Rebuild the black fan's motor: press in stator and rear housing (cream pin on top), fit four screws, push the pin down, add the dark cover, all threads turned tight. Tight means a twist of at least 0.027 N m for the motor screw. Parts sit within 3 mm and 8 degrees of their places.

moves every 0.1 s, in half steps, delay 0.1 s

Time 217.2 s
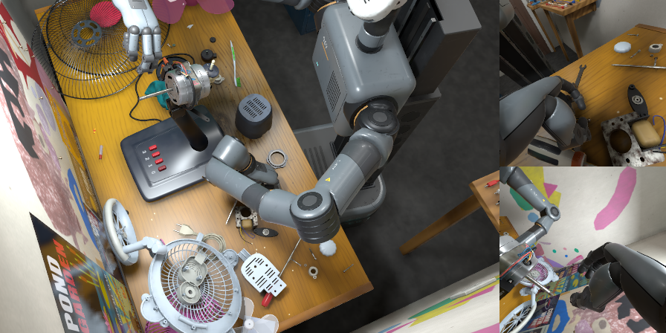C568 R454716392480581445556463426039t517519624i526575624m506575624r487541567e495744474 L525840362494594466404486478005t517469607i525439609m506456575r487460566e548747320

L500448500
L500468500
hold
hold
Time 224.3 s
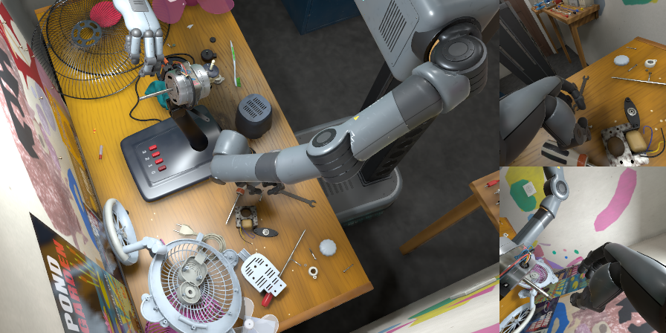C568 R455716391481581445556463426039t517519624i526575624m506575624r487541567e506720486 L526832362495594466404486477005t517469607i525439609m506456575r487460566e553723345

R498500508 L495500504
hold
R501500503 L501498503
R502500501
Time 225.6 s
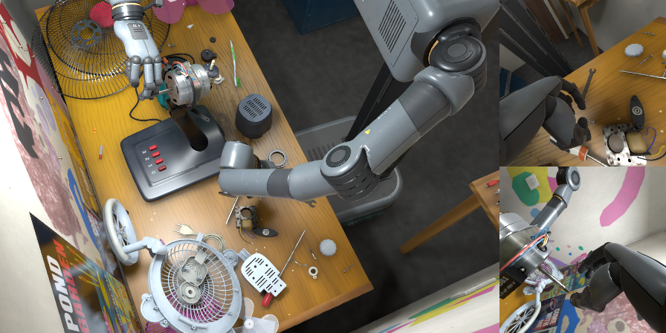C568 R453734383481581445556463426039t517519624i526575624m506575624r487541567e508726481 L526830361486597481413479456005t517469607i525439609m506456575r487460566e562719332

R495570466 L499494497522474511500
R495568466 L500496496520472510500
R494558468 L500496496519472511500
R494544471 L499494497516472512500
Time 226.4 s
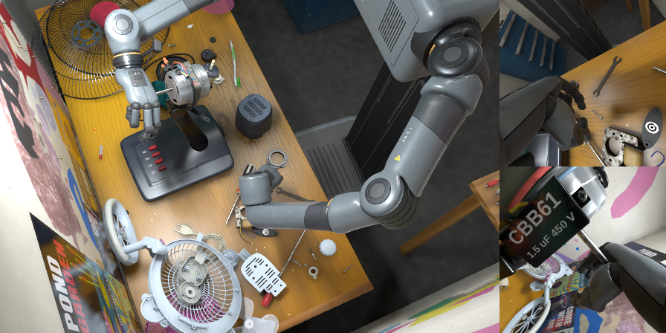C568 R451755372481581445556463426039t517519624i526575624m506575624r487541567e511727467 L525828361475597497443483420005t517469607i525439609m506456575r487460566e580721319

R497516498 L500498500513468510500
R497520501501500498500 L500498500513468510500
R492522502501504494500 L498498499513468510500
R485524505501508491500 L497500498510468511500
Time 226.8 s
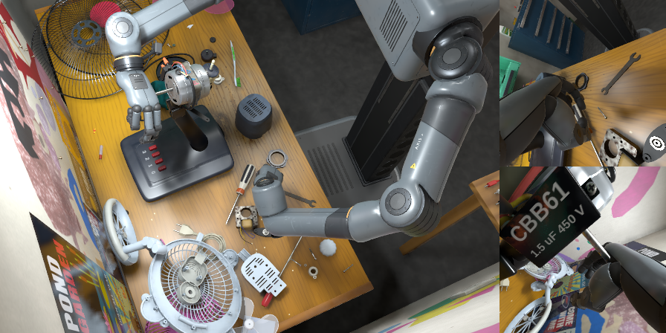C568 R451755372482582446555463425039t517519624i526575624m506575624r487541567e511726466 L525827361468595499465487407005t517469607i525439609m506456575r487460566e589722316

R480528506501510491500 L496500500508468510500
R478530505500510488500 L495500501509468508500
R478532505500510488500 L496502500509466508500
R480532506500510488500 L494502499509466508500
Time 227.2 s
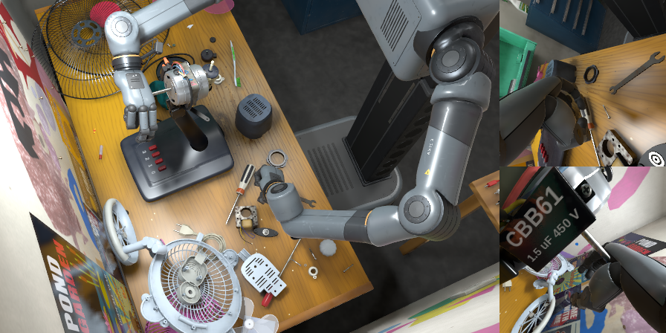C568 R448757373483584449546461420039t517519624i526575624m506575624r487541567e511726466 L525826362462593496490492401005t517469607i525439609m506456575r487460566e597723314

R481530507501510487500 L494500499506466509500
R481530507500510488500 L496500502506468509500
R483530508500510488500 L497500501506468509500
R483532508500510488500 L496502500508466507500
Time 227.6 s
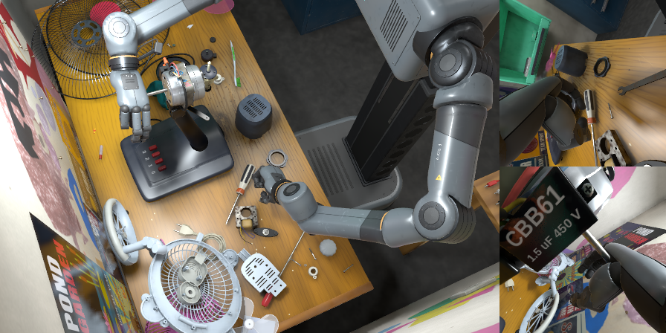C568 R446759375486586452536459416039t517519624i526575624m506575624r487541567e511726465 L525826362458590491515497401005t517469607i525439609m506456575r487460566e605726313

R484532507500510488500 L495502501506466506500
R486532508501510487500 L495502501507466504500
R485532510500512488500 L495500501507466504500
R485532510502512489500 L495502501505464503500
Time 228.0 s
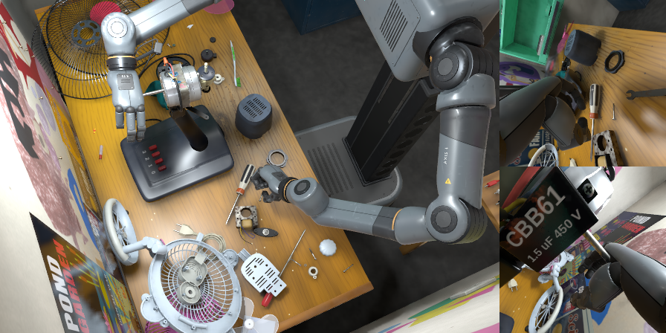C568 R444761376489588455526459413039t517519624i526575624m506575624r487541567e511726465 L524826362458589484540503408005t517469607i525439609m506456575r487460566e612729314

R487532511502510489500 L495502501504464505500
R488532512502510489500 L495500501505466503500
R488532512502510489500 L497500501506466501500
R488532512502510489500 L496500500506466501500
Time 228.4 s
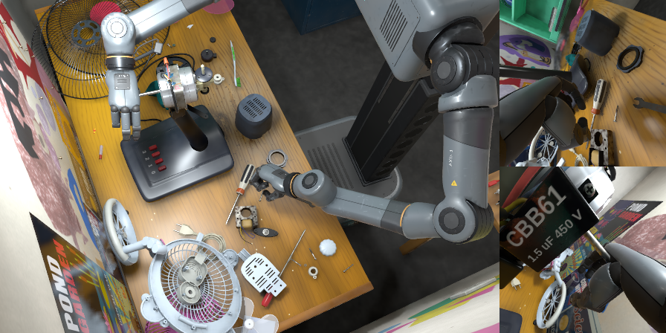C568 R442764378492591458516460410039t517519624i526575624m506575624r487541567e510725465 L524825362461589477563507422005t517469607i525439609m506456575r487460566e618734316

R489532510502512489500 L495502501507466500500
R491532511502512489500 L495502501507466500500
R490532513502510489500 L495502501507466500500
R492532514503510490500 L496502500507466500500
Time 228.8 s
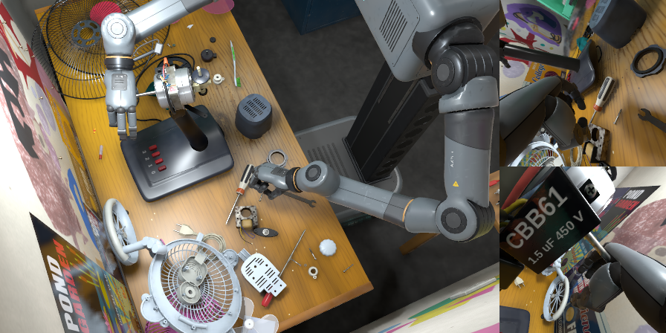C568 R441766380496592462506462408039t517519624i526575624m506575624r487541567e510725466 L524825362468591473580511441005t517469607i525439609m506456575r487460566e621738319

R493532512503510490500 L495502501508466498500
R493530512502510492500 L496502500509466496500
R495526509500508496500 L496502500510466495500
R496524507 L496502500510468495500
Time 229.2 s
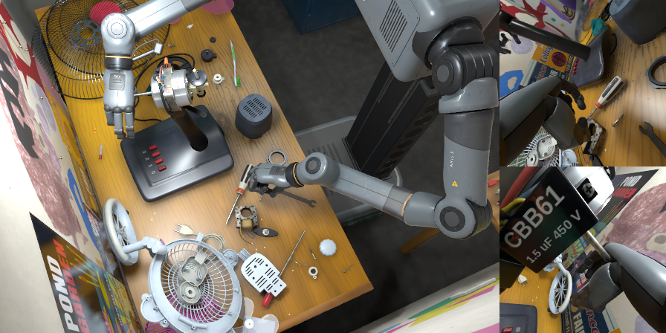C568 R440768382498594465498465406039t517519624i526575624m506575624r487541567e510726467 L524826362477593472593512465005t517469607i525439609m506456575r487460566e622743321

R497518505498500499500 L496502500512468496500
R496512502 L497504498513468494500
R496510502 L495504497513468494500
L495504497515468495500e495512509
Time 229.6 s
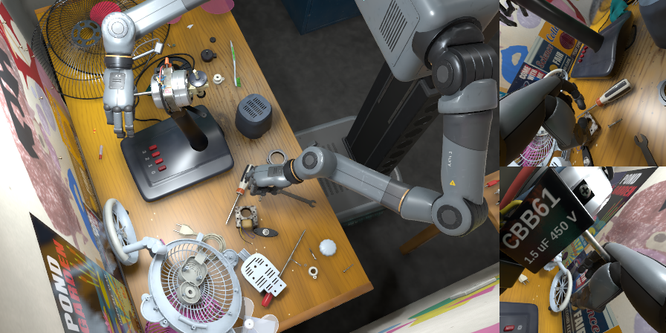C568 R440768382498594466498466406039t517519624i526575624m506575624r487541567e510726468 L524826362487597477599510489005t517469607i525439609m506456575r487460566e622747324

L498504499518470494500
L499502497518472494500
L499504497519472493500
L499506495520472494500
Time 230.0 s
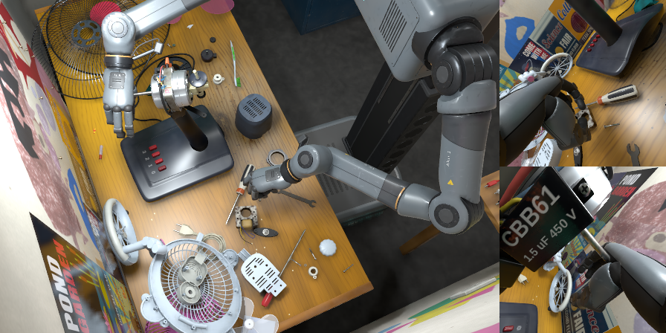C568 R440768382498594465498465406039t517519624i526575624m506575624r487541567e510726468 L524827361496599488599506512005t517469607i525439609m506456575r487460566e621749326

L499512495519476495500
L499518495516482496500
L498534499509490496500
L498544499
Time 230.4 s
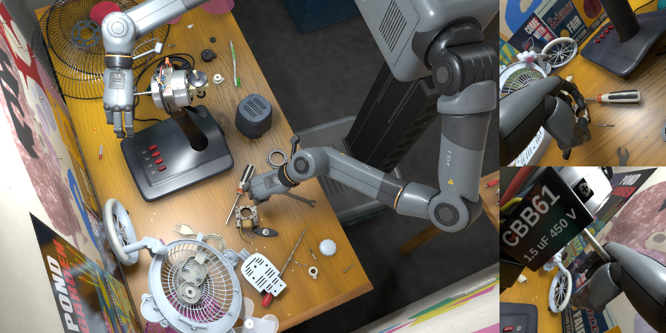C568 R440768382498594465498465406039t517519624i526575624m506575624r487541567e510726468 L524831361500600500596500526005t517469607i525439609m506456575r487460566e622751328

L500532500
hold
hold
hold
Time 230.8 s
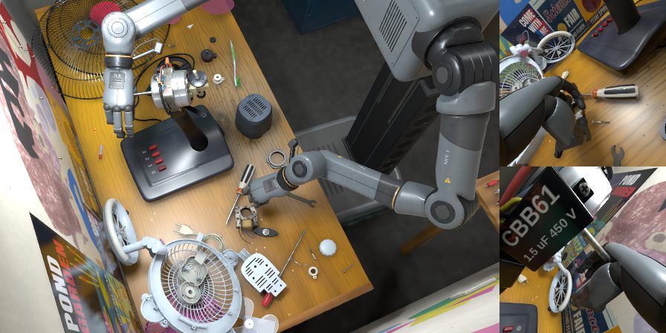C568 R440768382498594465498465406039t517519624i526575624m506575624r487541567e510726468 L525835361500600500596500526005t517469607i525439609m506456575r487460566e622753329

hold
L496502500
L494502499
hold
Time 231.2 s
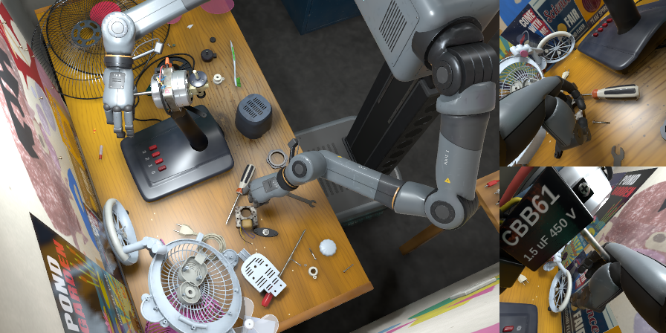C568 R440768382498594465498465406039t517519624i526575624m506575624r487541567e510726468 L524835361500600499596500526005t517469607i525439609m506456575r487460566e621753329

hold
hold
R499502502496500502500t500503500
R501492503492500505500t501511498i500496499m500496499r500500498
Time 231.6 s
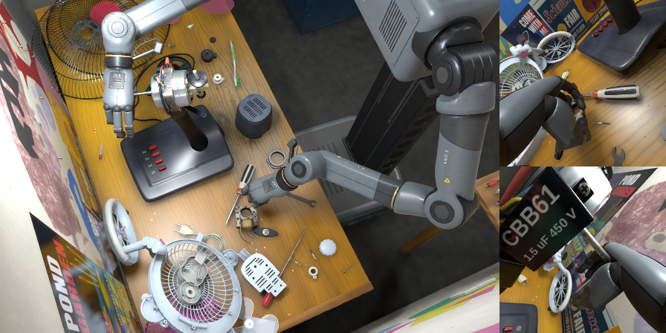C568 R440767382497594465498465406039t517519624i526575624m506575624r487541567e510727469 L524835361500600499596500526005t517469607i525439609m506456575r487460566e621753329

R504478509487500506500t500503500i500499500m500499500r500499500
R508462514484502507500t501510498i500495500m500495499r500500499
R510456518484504507500t499495501i500500501m500500501r500500501
R512458519484506507500m500501501
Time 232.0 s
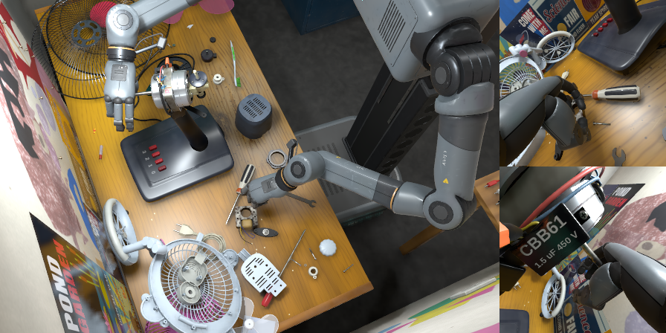C568 R441761384492589456499456410027t517527623i526571624m506571624r487540566e511732479 L524835361501600499596500526005t517469607i525439609m506456575r487460566e621753329

R513462522484506507500i500502500e514534546
R513464524485506505500t500497500
R513464524485506505500
R515466525485506505500
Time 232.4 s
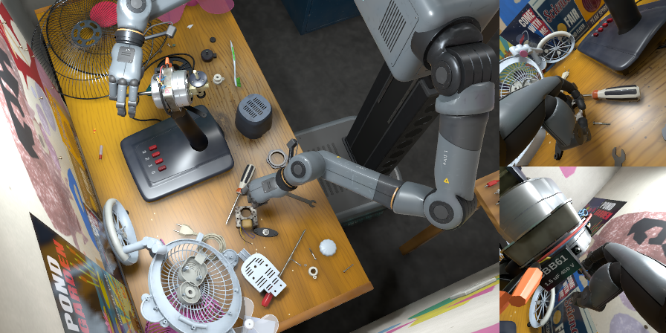C568 R443752389485584447496446416036t517521624i526573624m506573625r487540567e514739489 L524835361501600499596500526005t517469607i525439609m506456575r487460566e621753329

R513474522488504504500
R510482515492504502500
R506492506
R502498501
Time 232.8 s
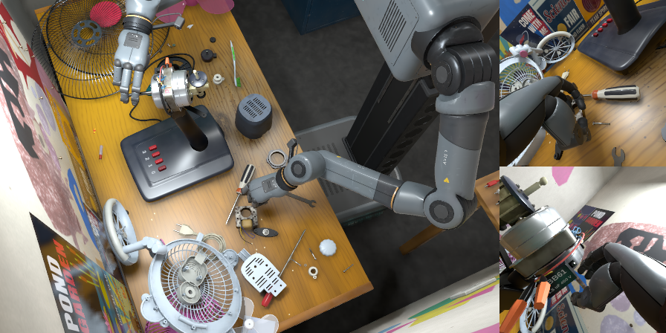C568 R446748392482580442495441419036t517520623i526573624m506573625r487540567e517742494 L524835361500600499596500526005t517469607i525439609m506456575r487460566e621753329

hold
hold
R499502502t500505500i500496500m500495500 L502516501
R497502501498498499500 L504530500502498501500
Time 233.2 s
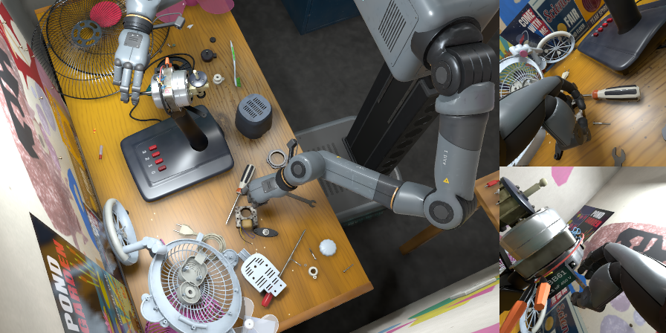C568 R445748392482580442495441419034t517521623i526572624m506572625r487540567e516742494 L524836361500600499596500526005t517469607i525439609m506456575r487460566e621753330

Rt500505500i500496500m500495500 L504536500
Rt500504500i500496500m500495500 L504534498500498500500e495512509
Rt500504500i500496500 L503522499e495506504
Rt500499500i500501500m500499500
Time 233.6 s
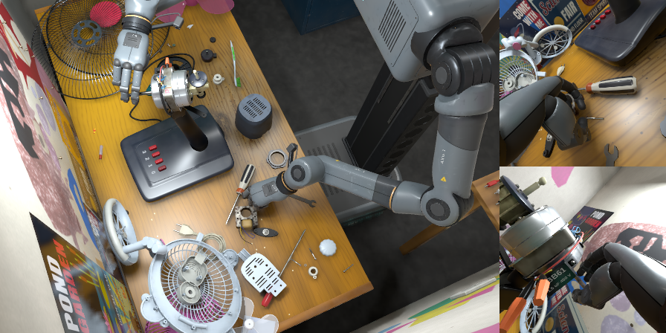C568 R445748392483580442496440420022t517527623i525566624m506565625r487540567e516742494 L525843361500600500596500528005t517469607i525439609m506456575r487460566e621756332

Rt501511497i500495499m500494498r500500499 L500500500
Rt500501500i500498500m500499500r500500501
Rt501510498i500495499m500495498r500500499
Rt502521493i499489497m500490496r500500497
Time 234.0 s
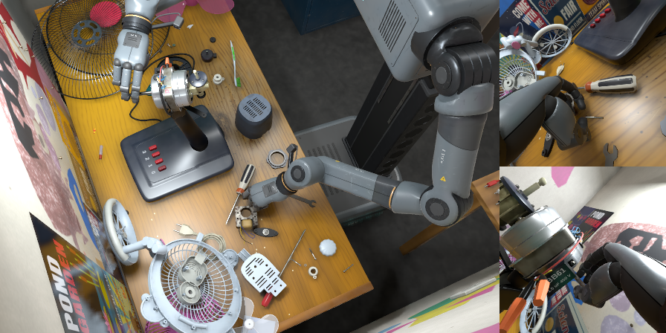C568 R445748392483579442496440420013t517533622i525563624m506562624r487540567e516742494 L525843361500600500596500528005t517469607i525439609m506456575r487460566e621756332

Rt500497501i500501501m500502501r500500501
Rt499491502m500506502r500500502 L502498501
Rt499489503m500506502r500500502
Rt499495501
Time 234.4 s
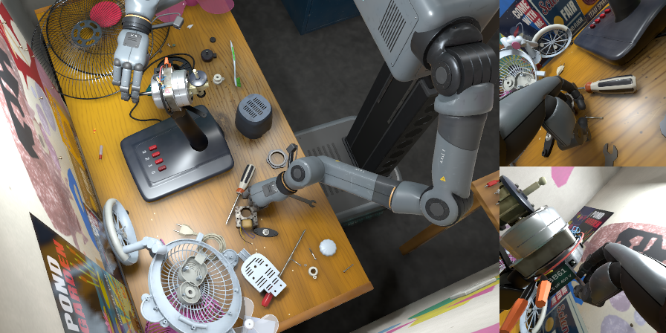C568 R445748392483579442496440420017t517530623i525564625m506564624r487540567e516742494 L525843361500600500596500528005t517469607i525439609m506456575r487460566e621756332

Rt500499500m500501500
Rm500499500
Rt500506500i499494500m500495500
Rt500505500m500495500
Rt500505500i499493500m500495500
Rt500505500i499493500m500495500
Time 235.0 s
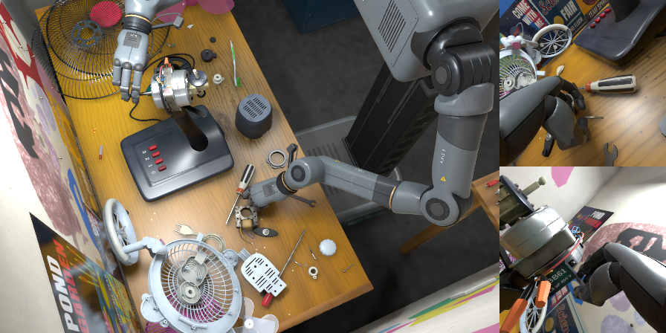C568 R445748392483579442496440420010t517533624i525559625m506560625r487540567e516742494 L525843361500600500596500528005t517469607i525439609m506456575r487460566e621756332

Ri499493500m500495500
Rt500505500i500498499m500500499
Rt501506498i500494498m500496498
Rt502518493i499489495m500491496r500500497
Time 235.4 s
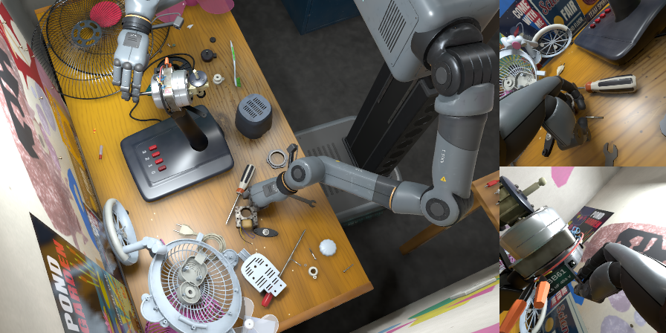C568 R445748392483579442496440420004t516536624i524555626m506558625r487540567e516742494 L525843361500600500596500528005t517469607i525439609m506456575r487460566e621756332

Rt504528487i499483493m500485493
Rt504530485i499483492m500485492r500500497
Rt504530485i499483492r500500497
Rr500500497
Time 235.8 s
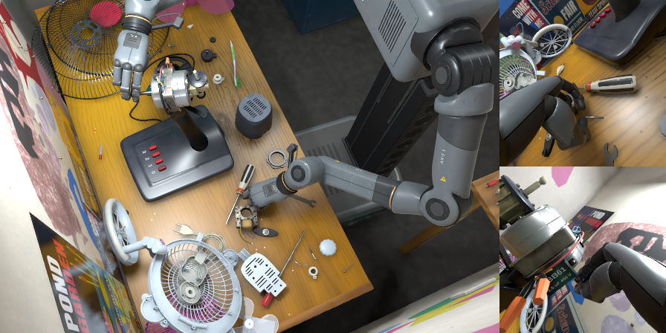C568 R445748392483580442496440420000t516538623i524552624m506556624r487540564e516742494 L525843361500600500596500528005t517469607i525439609m506456575r487460566e621756332

Ri499484493m500486493r500500497
R501494503500500500500i499487494m500488494r500500497
hold
Rr500501497
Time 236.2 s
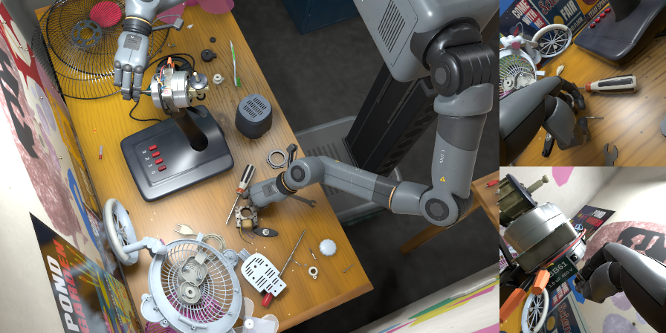C568 R445750392483580442496441419000t516540622i524549623m506552623r487540560e517742494 L525843361500600500596500528005t517469607i525439609m506456575r487460566e621756332

R500488500i499487494 L502502501
Rt505528486 L505510503500498500500
Rm500491495r500501499 L507516504
L505518503499498502500
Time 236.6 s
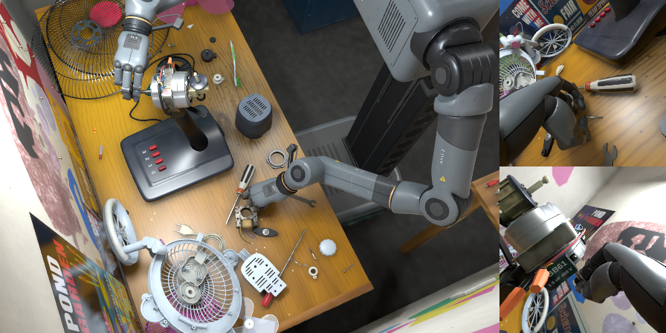C568 R445750392483580442495441419000t516540622i524549623m506552622r487541557e517742494 L525844361501600500596499528005t517469607i525439609m506456575r487460566e621757333

Rr500501499 L502514501
L502508501500500500500
hold
hold
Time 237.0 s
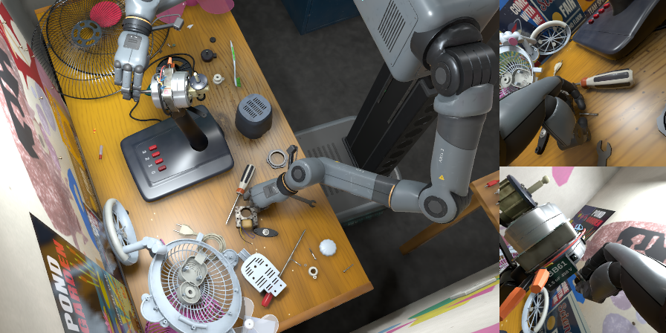C568 R445750392483580442495441419000t516540622i524549624m506552623r486543556e517742494 L526847361500600500596500529005t517469607i525439609m506456575r487460566e621758335

hold
hold
hold
hold
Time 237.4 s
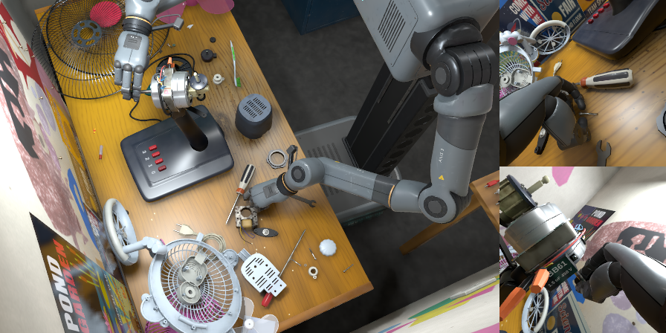C568 R445750392483580442495441420000t516540622i524549624m506552623r486543556e517742494 L526847362500600500596500529005t517469607i525439609m506456575r487460566e621758335

L503500499
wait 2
L502502501
L500504500
Rm500491496
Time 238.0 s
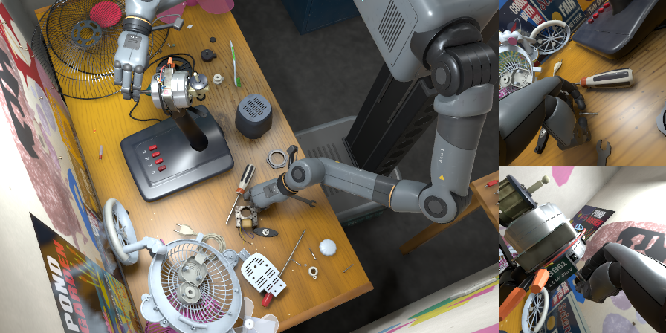C568 R445750392483580442495441419000t516540622i524549624m506552623r486543556e517742494 L526847361500600500596500529005t517469607i525439609m506456575r487460566e621758335

hold
hold
Lt500496500i499505500
hold
